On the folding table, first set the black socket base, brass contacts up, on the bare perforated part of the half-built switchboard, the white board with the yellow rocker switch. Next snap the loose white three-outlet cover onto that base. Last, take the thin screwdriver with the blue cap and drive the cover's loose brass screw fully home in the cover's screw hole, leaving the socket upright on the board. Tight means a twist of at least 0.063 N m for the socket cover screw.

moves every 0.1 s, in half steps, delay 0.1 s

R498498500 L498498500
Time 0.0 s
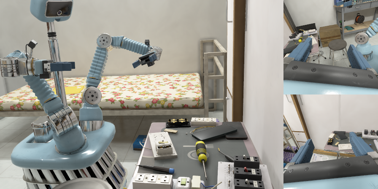C515 R430540526599507510511489401094e352543596 L495559632465507407412532536094e439535699

L510496492500496502500
L527496481500490504497
L552496462498482506500
L574496443496474508500
L593494430496468510500
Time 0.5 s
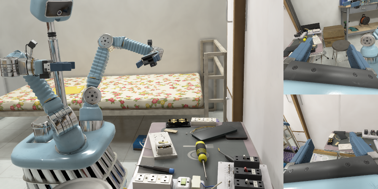C515 R430541526599507510511489401094e352543597 L504559625475504403408529525091e444536699

L599494428496464512497
L599496428496464512500
L599500426495462514500
L595506424497462516500
L591512426501462518496
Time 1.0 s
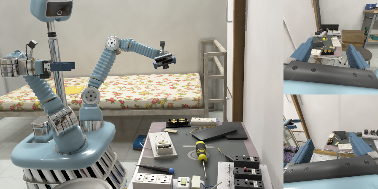C515 R430541526599507510511489401094e352543597 L529559606504500400402518496088e455540695

L587516426503462520500
L585520425503462522500
L577524425503464522500
L571528427503464522497
L561532428505464522500
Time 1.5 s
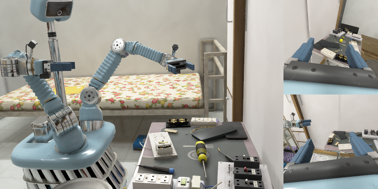C515 R430541526599507510511489401094e352543597 L550565587533506406406501467081e465544686

L553534432507464522500
L543536436509464522500
L537538435509464522497
L527544435509466520500e511504428
L517546439509468520500e486484401
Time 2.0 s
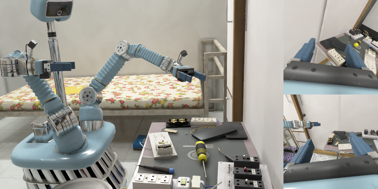C515 R430541526599507510511489401094e352544597 L561576570557521420421487440078e471547672

L506542444511468520500
L498538448513466519500
L488538449515464517500
L478534451515464515497
L470532453515462515500
